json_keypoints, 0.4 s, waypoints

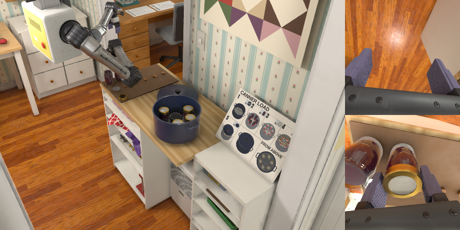R 357 -60 944, 0 0 -100, 97 25 0, 57. L 597 338 1024, 0 0 -100, 0 -100 0, 94. Base. Camera -654 -1792 2083, 52 60 -62, 76 -66 0
{"right": {"points": [357.3, -60.2, 1063.9, 320.1, -69.6, 943.9, 394.5, -50.7, 943.9]}, "left": {"points": [596.5, 338.1, 1144.2, 596.6, 281.0, 1024.2, 596.6, 395.0, 1024.1]}, "base": [0.0, 0.0, 0.000]}

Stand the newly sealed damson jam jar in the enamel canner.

{"right": {"points": [355.7, -59.8, 1050.9, 320.8, -65.5, 931.4, 387.4, -56.5, 930.4]}, "left": {"points": [595.5, 338.4, 1144.1, 595.4, 281.4, 1024.1, 595.4, 395.4, 1024.1]}, "base": [0.0, 0.1, 0.000]}
